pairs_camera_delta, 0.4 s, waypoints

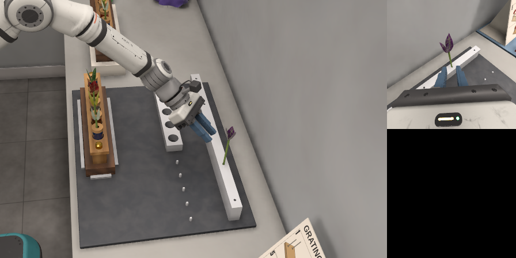R 43 15 1391, 64 71 29, -39 62 -68, 22. Base. Camera 1154, 9 -70 -70

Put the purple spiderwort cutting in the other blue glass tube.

position x=+46 y=+27 z=+4 rotation rx=-0.9 ry=-0.1 rz=+0.3
